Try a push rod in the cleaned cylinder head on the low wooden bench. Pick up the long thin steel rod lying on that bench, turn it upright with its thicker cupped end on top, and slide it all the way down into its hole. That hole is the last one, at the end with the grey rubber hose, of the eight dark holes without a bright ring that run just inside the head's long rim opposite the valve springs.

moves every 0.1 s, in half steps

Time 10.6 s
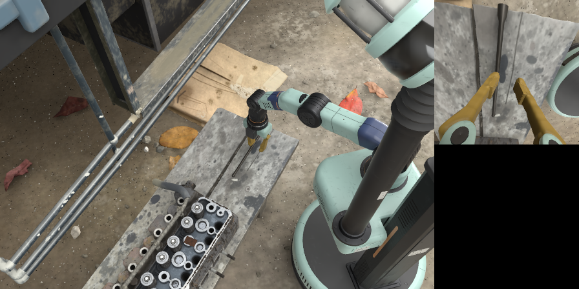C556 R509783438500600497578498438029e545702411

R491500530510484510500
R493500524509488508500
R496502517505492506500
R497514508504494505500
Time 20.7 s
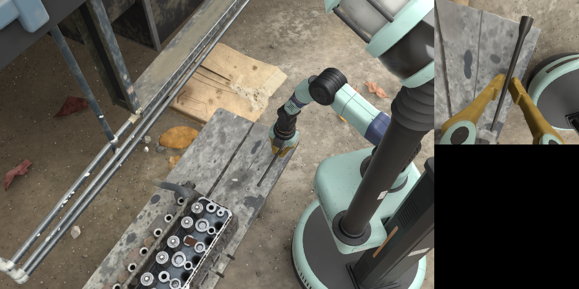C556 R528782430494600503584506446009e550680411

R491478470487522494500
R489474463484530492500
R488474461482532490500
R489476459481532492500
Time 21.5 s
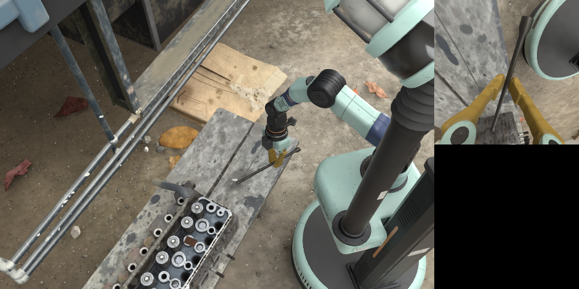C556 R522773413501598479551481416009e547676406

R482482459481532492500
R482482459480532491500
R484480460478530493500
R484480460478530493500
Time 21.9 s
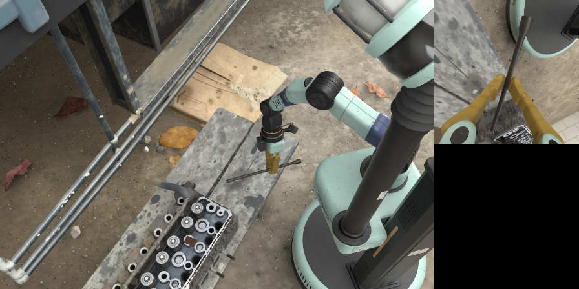C556 R519769405501593465529466410009e546677405

R484480460480532491500
R484478460478530490500
R484476463478530490500
R483476464478530490500
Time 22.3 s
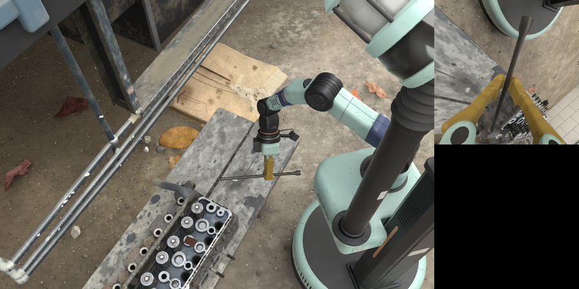C556 R516765397499588452508453412009e546677404

R483476464478530490500
R484474463479528488500
R485472465477528487500
R484472467477528487500
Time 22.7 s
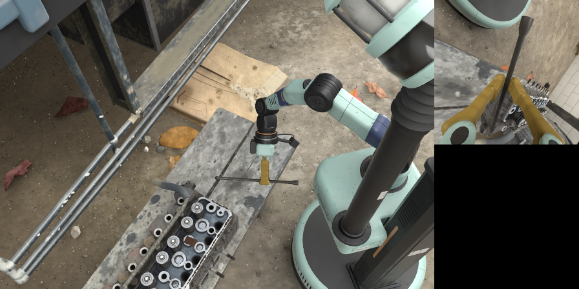C556 R512759389494579438481439423009e545677404

R484472467477526487500
R484470467477526484500
R485468468477526484500
R484466470477526484500
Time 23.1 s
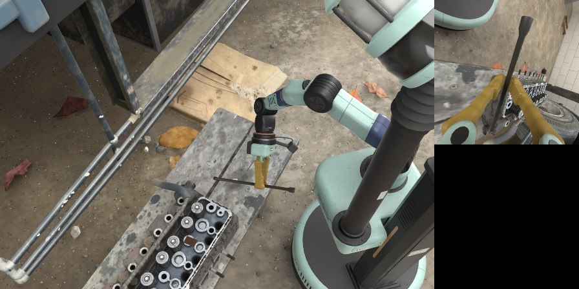C556 R508752381490569428460431440009e545677403

R483466472474524485500
R484466474474524485500
R484464474475524483500
R484462474475524483500
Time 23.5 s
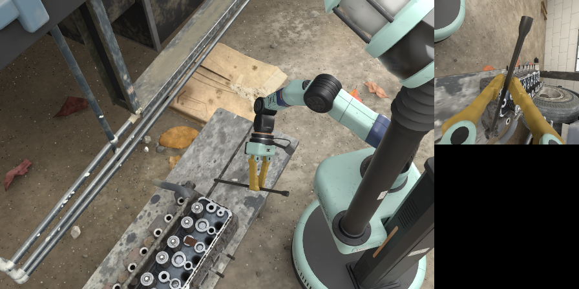C556 R505746376485558420444428459009e545677403

R481464475475522483500
R480464477475522483500
R481462478474522482500
R480462479472522484500
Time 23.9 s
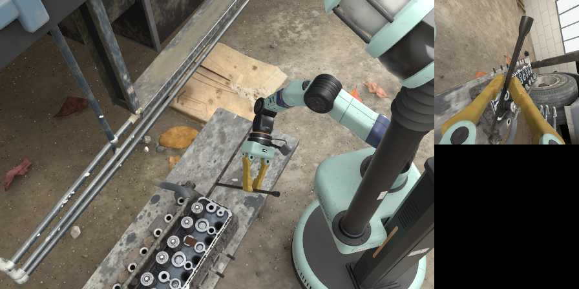C556 R500737370477543413428433486009e545676402

R480462479472520484500
R477464480474520482500
R476464482474520482500
R477466484474522482500
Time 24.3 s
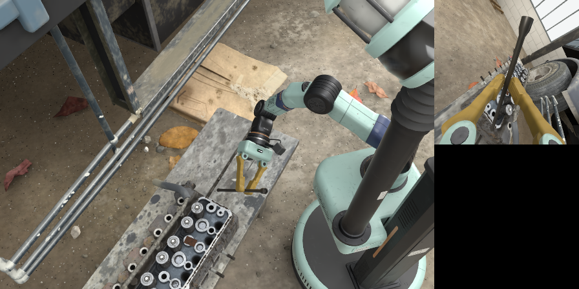C556 R496730367470532410419441506009e544675401

R477468484472522484500
R474472485472520484500
R473474486474520482500
R473478486474520482500
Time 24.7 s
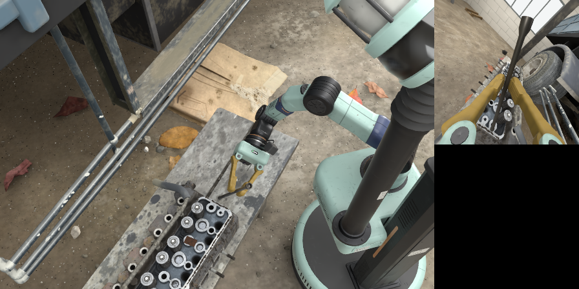C556 R490723363458517411415459532009e544675400

R472480488474520482500
R470486487474520482500
R469492489474520482500
R469498489475520480500
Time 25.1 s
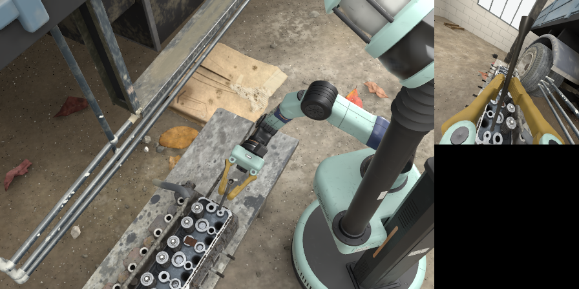C556 R483721360447506416416479551009e542676397

R468504490475520480500
R468510490476520482500
R476512493483516486500
R483510496490510490500
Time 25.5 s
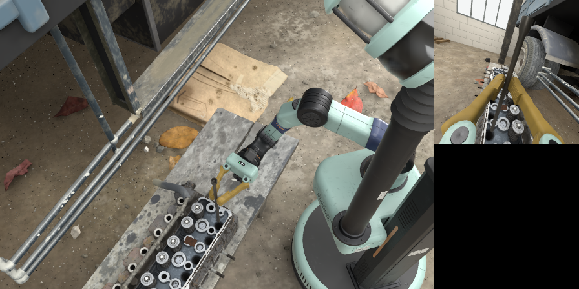C556 R477723358437501422422498563009e539679394

R494510498493506496500
R498508499
R500506500
R500504500
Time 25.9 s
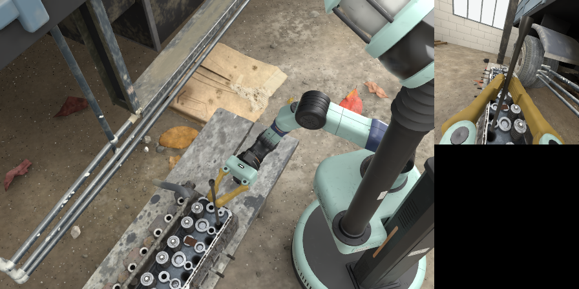C556 R476725358436501423423500564009e538680394

hold
hold
hold
R499502504501500498500
R498508506
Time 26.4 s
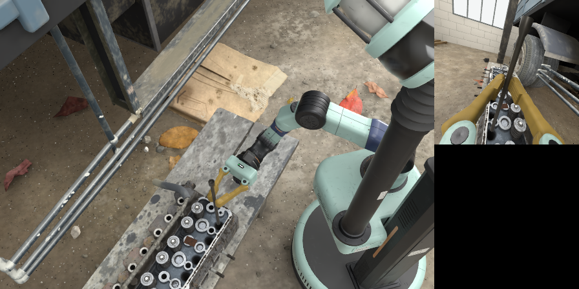C556 R476725358436501423423500564009e538681394

R499512504
R500514500
R500520500
R500528500
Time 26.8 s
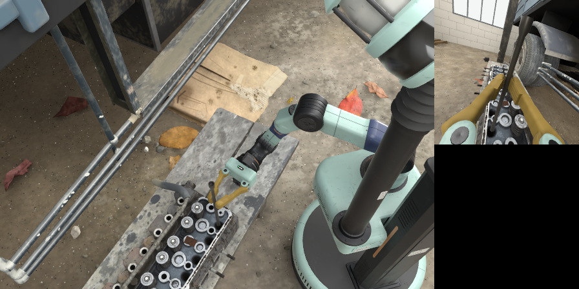C556 R476729359436501423423500564009e538684395

R502542501
R502550501
R500556500
R500558500
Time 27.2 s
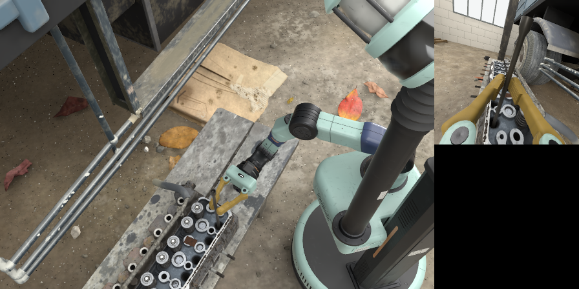C556 R476739359436501423423500564009e536693395

R501554498
R502548501
R502538501
R500528500
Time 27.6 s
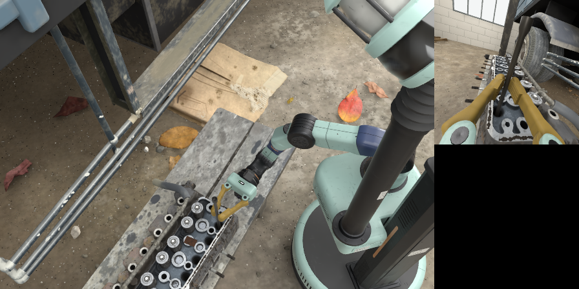C556 R476750359436501423423500564009e536703395

R500518500
R500512500
R500506500
R500508500
hold
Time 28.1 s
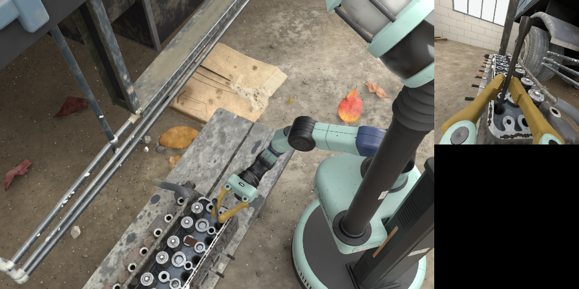C556 R476751359436501423423500564009e536706395

hold
R500508500501500498540
R500508500501500498540
R500508500501500498540
R500504500501500498540
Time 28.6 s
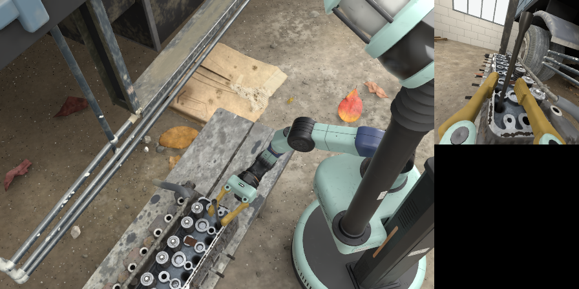C556 R476753359436501423423500564044e536707395

R500498500500500500524
hold
R505500506
R518498520
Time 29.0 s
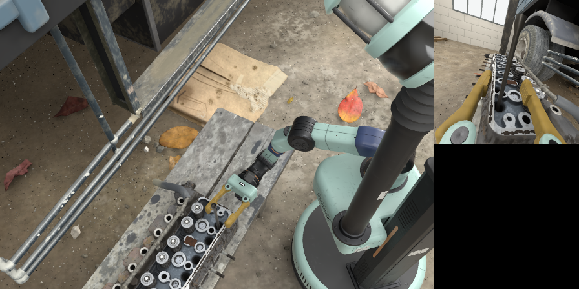C556 R477753360436501423423501564055e536707396

R530490535
R540478549
R543464554
R545452552
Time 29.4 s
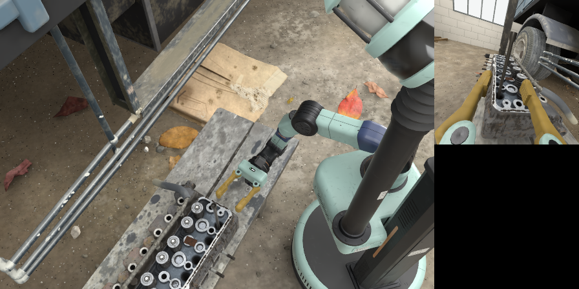C556 R485747370436502424424501564055e539701403

R537448542
R524454528
R513468516500498500500
R505484506
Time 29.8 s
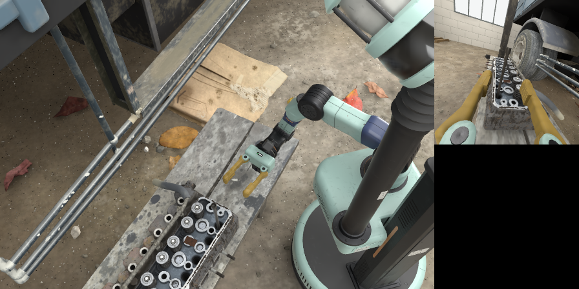C556 R490739376436502423423500564055e544691408

hold
hold
hold
hold
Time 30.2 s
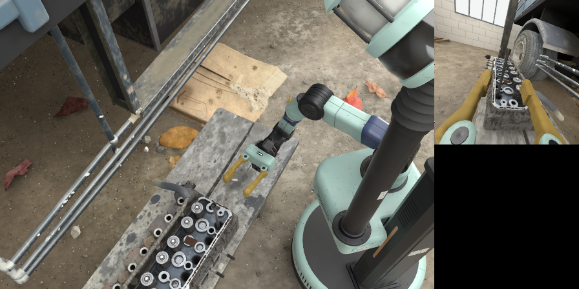C556 R490739376436502423423500564055e544691409

hold
hold
hold
hold
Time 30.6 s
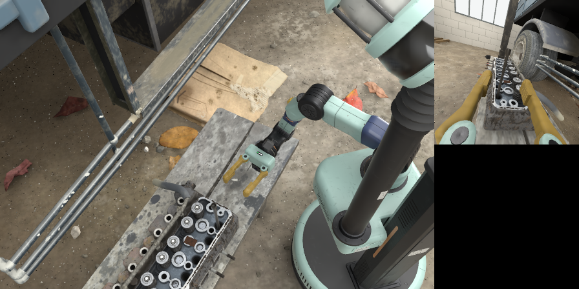C556 R490739376436502423423500564055e544691409

done
